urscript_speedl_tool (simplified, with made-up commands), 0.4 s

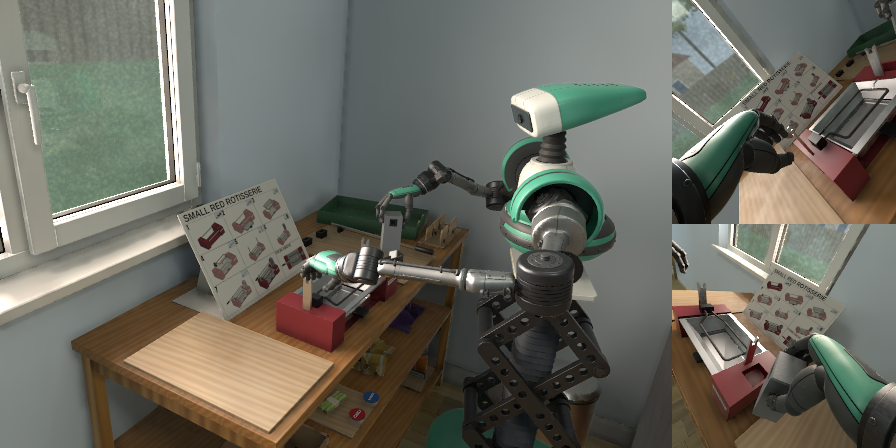R 207 577 1512, -23 92 -31, -97 -24 2, 53, tips 15 9 125, 21 77 125, 4 77 125, -13 78 122, -28 74 109. L 3 588 1094, -23 90 36, 52 43 -74, 26, tips 15 -39 125, 21 -80 126, 4 -80 125, -12 -81 122, -28 -83 109. Base. Camera 789, 2 37 93, 100 -5 0

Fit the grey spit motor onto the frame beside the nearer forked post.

right: speedl(in_tool([0.067, 0.096, 0.025, -0.18, -0.20, 0.67]), a=5)
right: rq_move(155)
right: set_thumb([0.000, 0.000, 0.000])
right: set_index([0.000, 0.000, 0.000])
right: set_middle([0.000, 0.000, 0.000])
right: set_ring([0.000, 0.000, 0.000])
right: set_little([0.000, 0.000, 0.000])
left: speedl(in_tool([0.000, 0.000, 0.000, 0.00, 0.00, 0.00]), a=5)
left: rq_move(186)
left: set_thumb([0.000, 0.000, 0.000])
left: set_index([0.000, 0.000, 0.000])
left: set_middle([0.000, 0.000, 0.000])
left: set_ring([0.000, 0.000, 0.000])
left: set_little([0.000, 0.000, 0.000])
set_base([0.000, 0.000, 0.000])
